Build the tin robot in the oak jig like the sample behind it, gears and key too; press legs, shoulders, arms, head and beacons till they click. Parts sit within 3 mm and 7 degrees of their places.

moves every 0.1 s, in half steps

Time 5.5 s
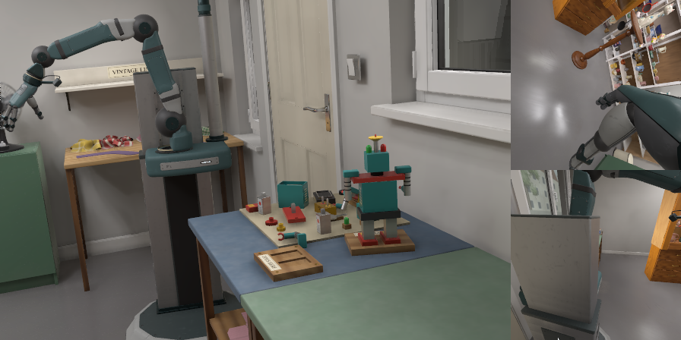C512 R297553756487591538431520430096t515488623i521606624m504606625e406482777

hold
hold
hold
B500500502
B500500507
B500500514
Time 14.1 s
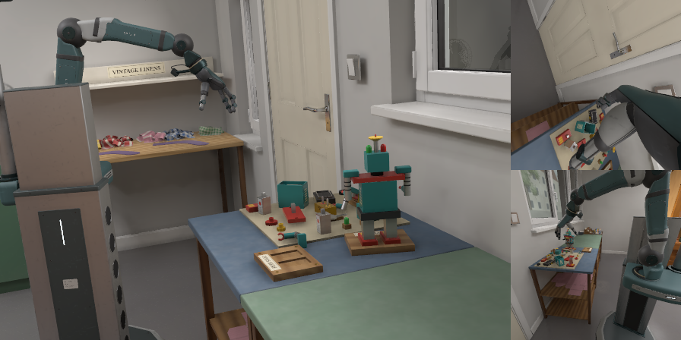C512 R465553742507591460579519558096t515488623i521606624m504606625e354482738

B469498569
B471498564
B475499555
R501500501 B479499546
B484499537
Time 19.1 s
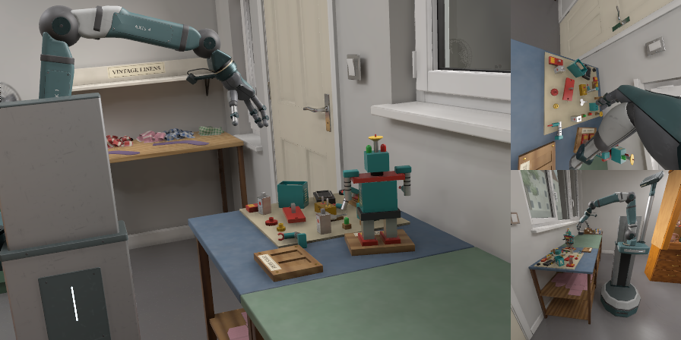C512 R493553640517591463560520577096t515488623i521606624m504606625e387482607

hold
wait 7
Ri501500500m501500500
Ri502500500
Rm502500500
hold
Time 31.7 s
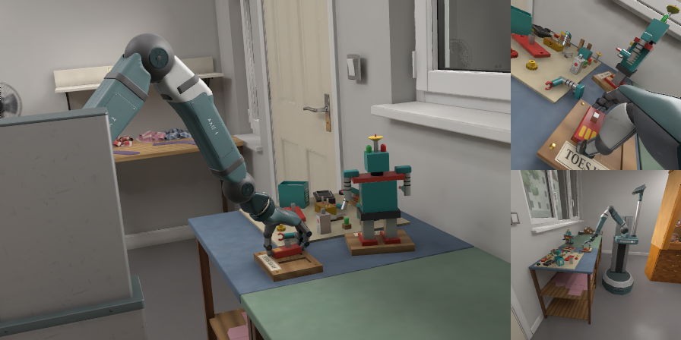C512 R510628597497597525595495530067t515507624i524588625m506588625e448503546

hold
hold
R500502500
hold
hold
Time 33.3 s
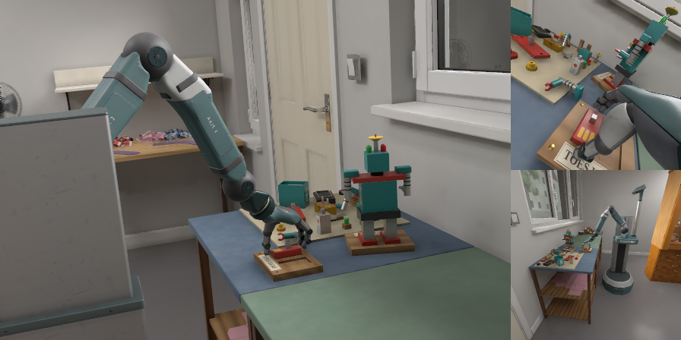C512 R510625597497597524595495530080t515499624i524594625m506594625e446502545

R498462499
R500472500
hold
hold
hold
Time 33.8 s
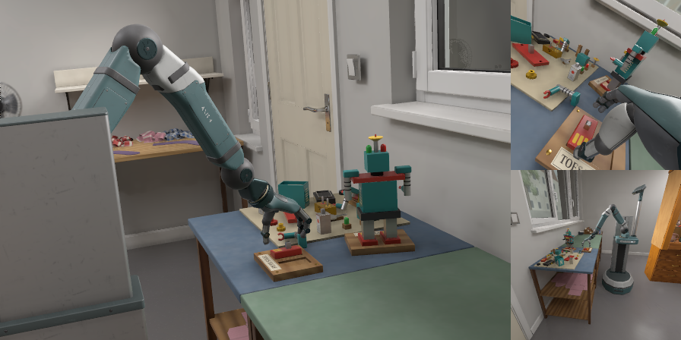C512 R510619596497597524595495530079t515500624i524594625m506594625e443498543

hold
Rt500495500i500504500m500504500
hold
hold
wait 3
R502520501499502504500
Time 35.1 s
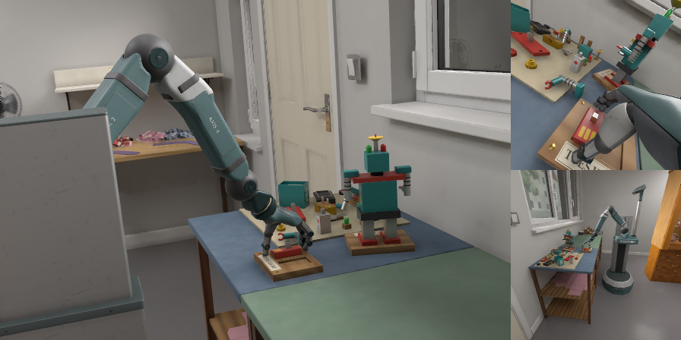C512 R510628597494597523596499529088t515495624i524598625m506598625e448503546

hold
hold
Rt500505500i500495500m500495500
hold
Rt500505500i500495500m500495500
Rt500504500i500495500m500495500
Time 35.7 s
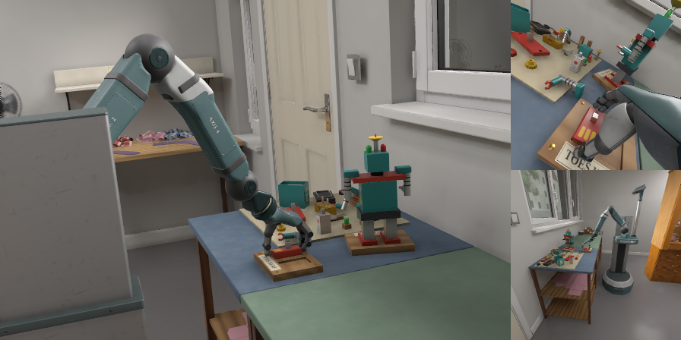C512 R510628597494597523596499529077t516500624i524593625m506593625e448503546

Rt499505500i500495500m500495500
Ri500495500m500495500
Rt500504500i500495500m500495500
Rt500501500i500501500m500501500
Rt500505500i500497500m500498499
Rt500512500i499494500m500495499
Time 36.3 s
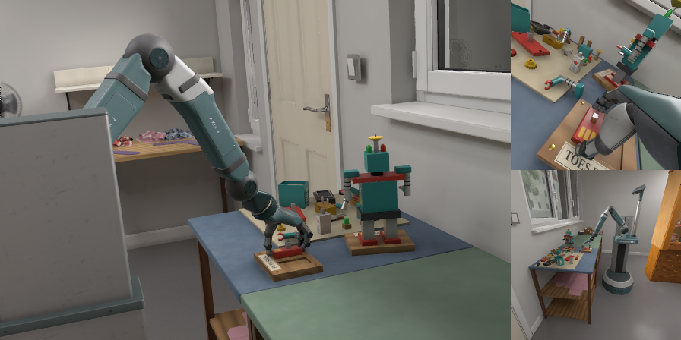C512 R510628597494597523596499529070t515504624i524589625m506589625e448503546

Rt501516500i499491500m500491499
hold
R500488500t501516499i500490500m500491499
R499468502
R495458518504500501500
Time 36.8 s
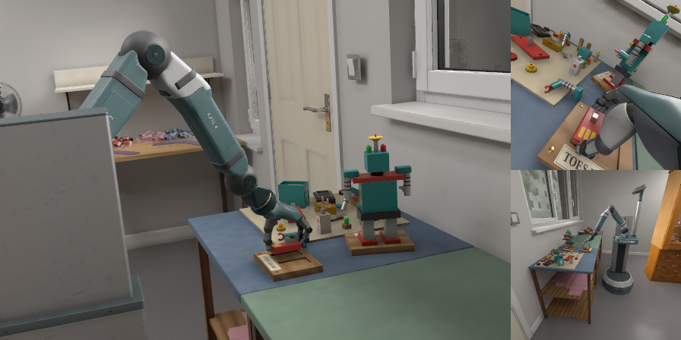C512 R510623597494597524596499529067t515506624i524587625m506588625e446502545

R488460543510502499500i499491500
R486470553512500501500
R486480546510500499500
R492488530507500500500
R494494516
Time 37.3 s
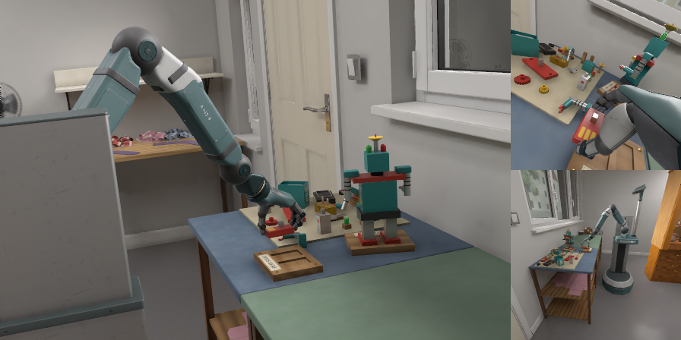C512 R507617608494595531596497528067t515506624i524587625m506588625e442499547

hold
hold
R500500500
B496500500
B484500500
B472500500
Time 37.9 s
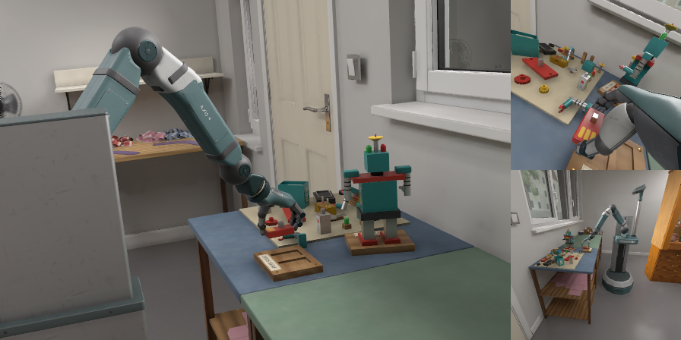C512 R508618606494595531596497528067t515506624i524587625m506588625e443499545

B468500500
B478500500
hold
hold
hold
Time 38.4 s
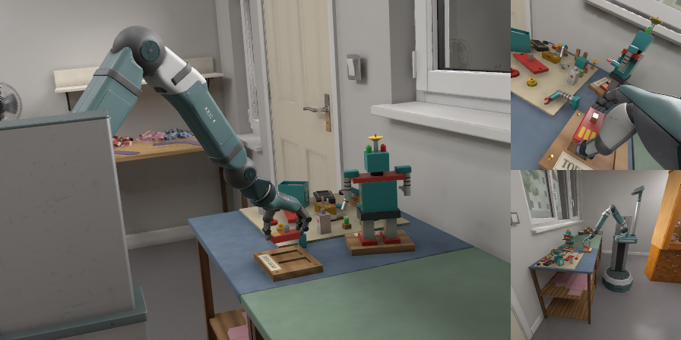C512 R510617597494595531596497528067t515506624i524587625m506588625e445499536

hold
hold
hold
hold
hold
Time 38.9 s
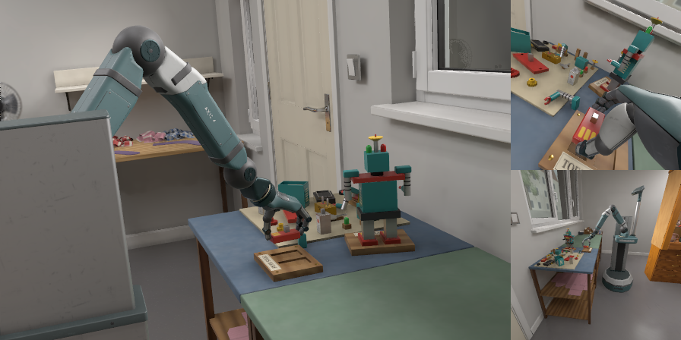C512 R510617597494595532596497528067t515506624i524587625m506588625e445499536

R502520497
R505540496498500499500
R505544496
R502532497
R501520498
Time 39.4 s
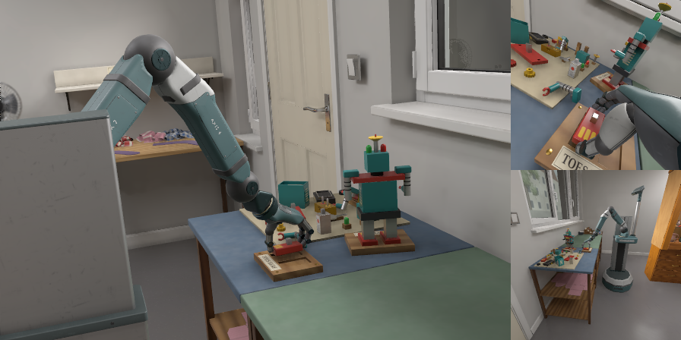C512 R511626596494595531596496528067t515505624i524587625m506588625e449504539

R500512500
R500508500
R500506500
R497504501499500502500
R494504501
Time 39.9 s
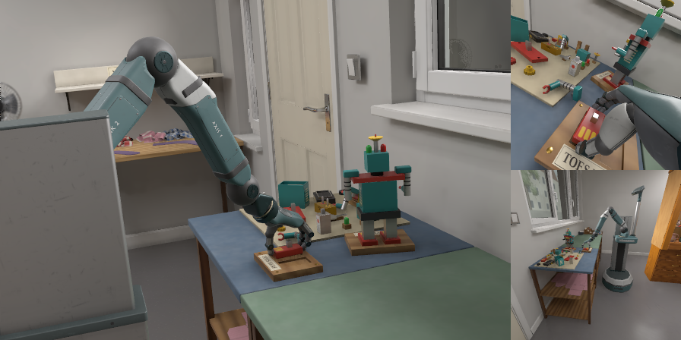C512 R511627596494595531596497528067t515506624i524587625m506588625e450505539

R493504503
R493504503
R496502502500500500500
R497502501
hold
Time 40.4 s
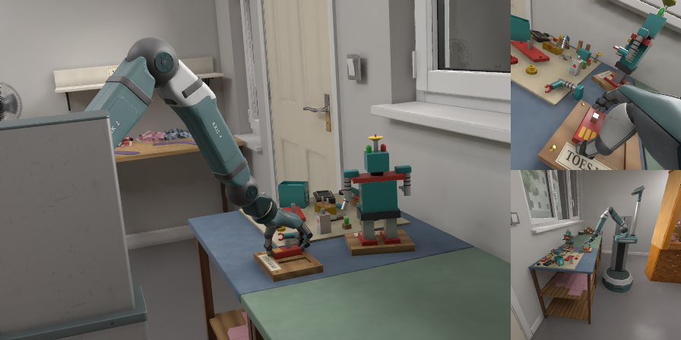C512 R510628597494595531596497529067t515506624i524588625m506588625e450505540

R500502500
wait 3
Rt501508500i500496500m500496500
Rt500499500i500499500m500499500
Rt500498500i500502500m500502500
Rt500496500i500504500m500504500
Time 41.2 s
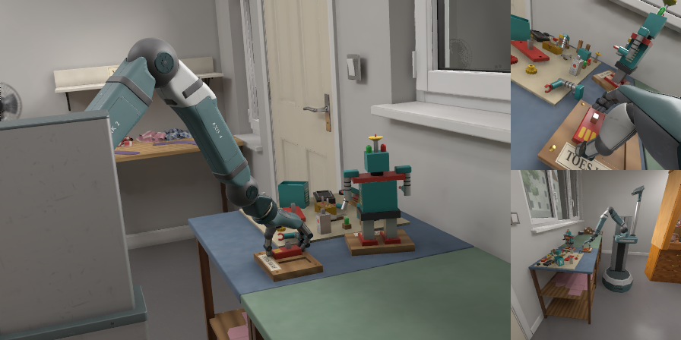C512 R510628597494595531596497529071t515503624i524589625m506589625e450505540

Rt500495500i500506500m500506500
Rm500506500
Rt500498500i500502500m500505500
Rm500502500
R500490500m500499500
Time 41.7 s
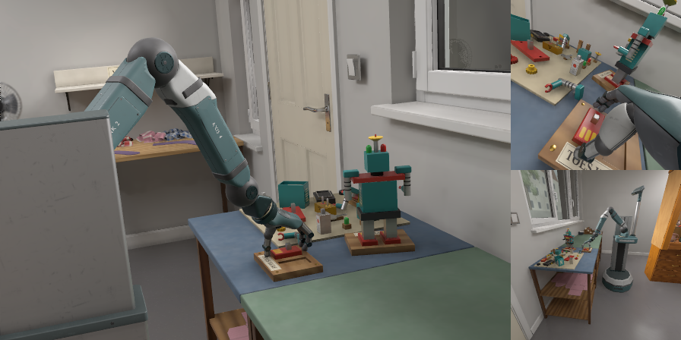C512 R510628597494595531596497529081t515499624i524594625m506596625e450506540

R500472500
R500460500
R500460500
R500472500
R500488500
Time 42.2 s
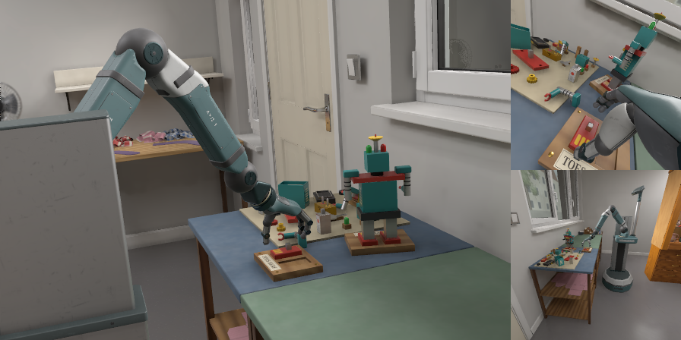C512 R510620597494595531596497529080t515499624i524594625m506594625e446501537

hold
hold
R471496511498492499500t500512500i500488500m500488500
R440490525497482498500t501515501i499493501m500493500
R420486533493476496500t500504500i500497500m500496500
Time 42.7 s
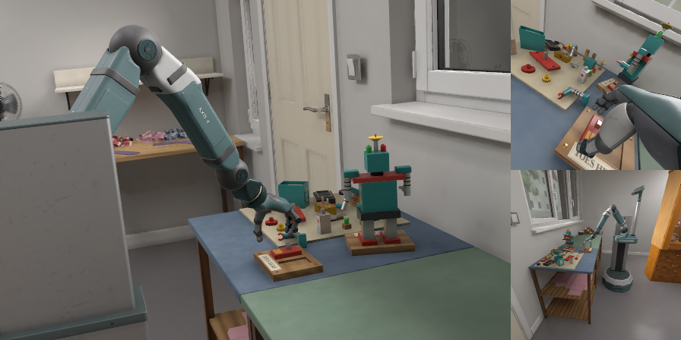C512 R502618600493596528593496537061t515510625i523586626m506587625e443499537

R412486537493474496500t500503500i500496500m500496500
R405488540492472497500t501518498i500490499m500489499
R402486542492470497500t500503500i500497500m500496500
R402484542493470496500t501514498i500493499m500492499
R402486542493468496500t500492500i500502500m500503501
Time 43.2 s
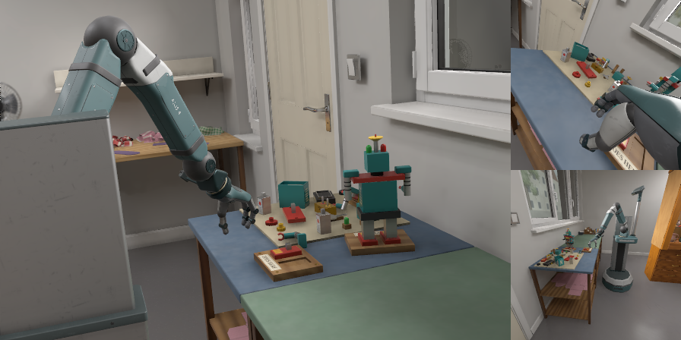C512 R477614610490598519579496561043t516520624i524579625m506578625e431494538

R400486541493468496500t500493500
R402486542496468495500
R400486541496468495500
R400486541495468497500
R400486541494468494500
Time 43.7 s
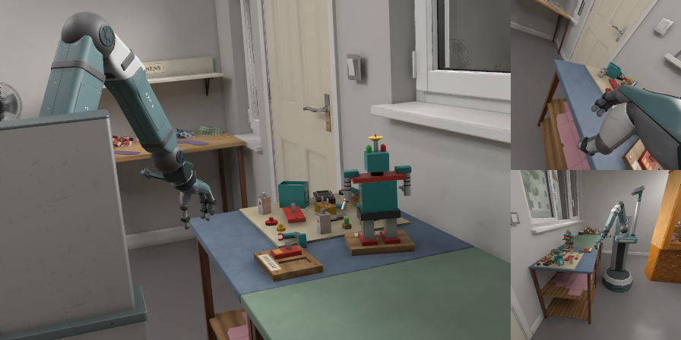C512 R451611620491599511557496582055t515512624i524582625m506582626e421491539

R400486541494466494500
R400486541496466495500
R400486541496468495500
R398484540496468495500
R398486540497468493500
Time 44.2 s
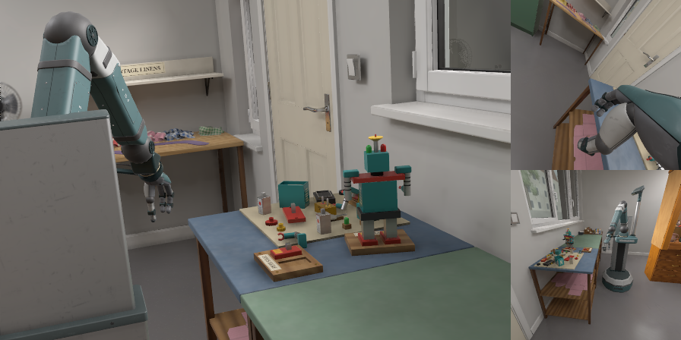C512 R425607630495600505528497596055t515512624i524582625m506582626e412490541

R398486540499468494500
R398486540497468493500
R399486538497468493500
R399486538499470494500
R399486538499472494500
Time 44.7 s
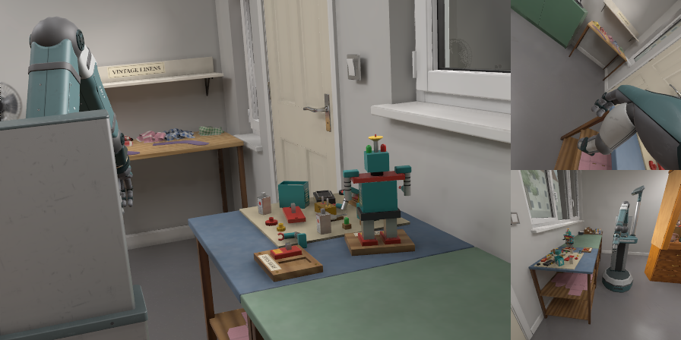C512 R400603640501600502499498600055t515512624i524582625m506582626e404492544

R401486537499470494500
R402486535500472493500
R408488532499474494500
R427490526501480496500
R447492517501486498500
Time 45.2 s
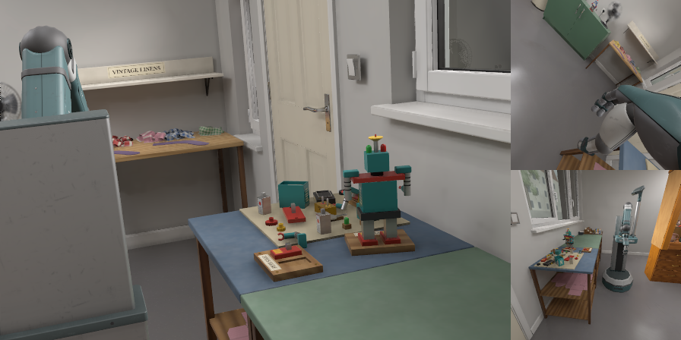C512 R378600649506600502476500597056t515512624i524582625m506582626e396495550

R471496507
R489500502500498500500
hold
hold
hold
B503500500
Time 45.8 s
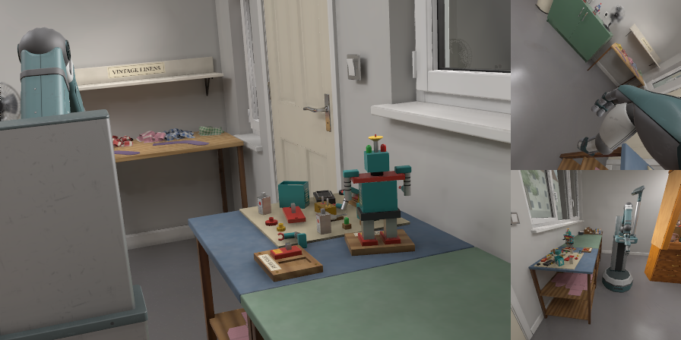C512 R375600649507600502474500597056t515512624i524582625m506582626e395496551

B509500500
B516500500
B522500500
R502500501 B528500500
B534500500
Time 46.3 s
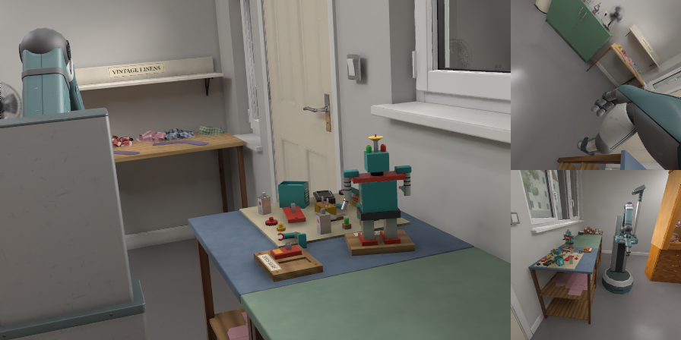C512 R373599658507600502474500597056t515511624i524582625m506582626e392496560

B540500501
B545500501
B550500501
B554500500
B558500500
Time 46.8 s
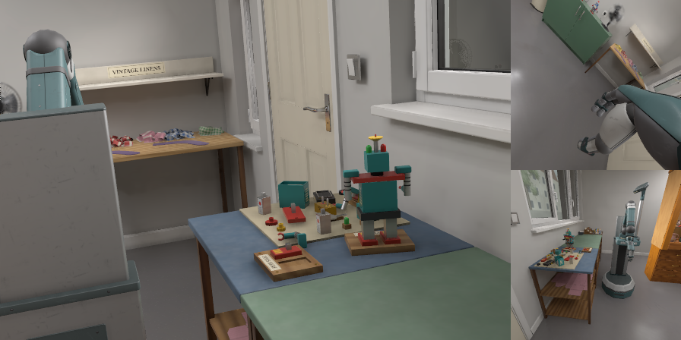C512 R365600683507600502474500597056t515511624i524582625m506582626e385496584

B562500500
B565500501
B568500501
B570500501
B572500500
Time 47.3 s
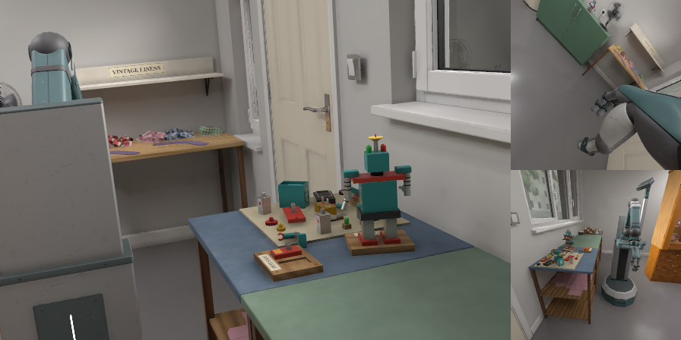C512 R355600717507600502474500597056t515511624i524582625m506582626e375496619

B573500500
B573500501
B573500501
B572500501
B570500501
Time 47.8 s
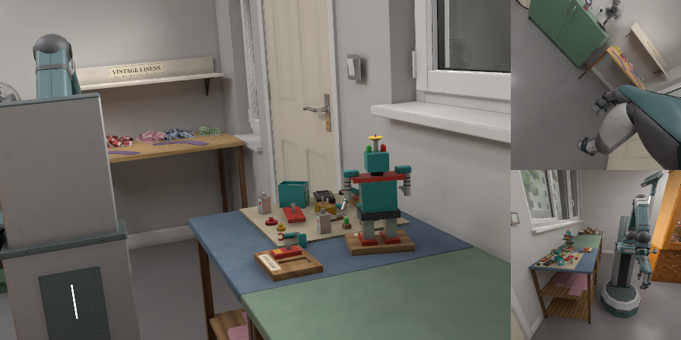C512 R344600756507600502474500596056t515512624i524582625m506582626e364496657

B568500501
B566500500
B564500500
B560500500
B556500501
